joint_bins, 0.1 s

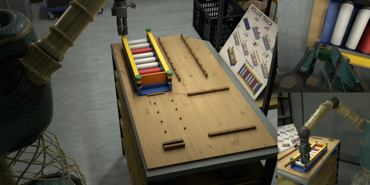R joints 127 -8 54 86 -44 -60 86, 673 272 120, 0 0 -100, -31 -95 0, 26. Torso joints 632. Base. Camera 11 -1339 989, 33 73 -60, 89 -45 -5

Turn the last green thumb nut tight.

133 124 122 128 138 132 162 0 128 128 128 128
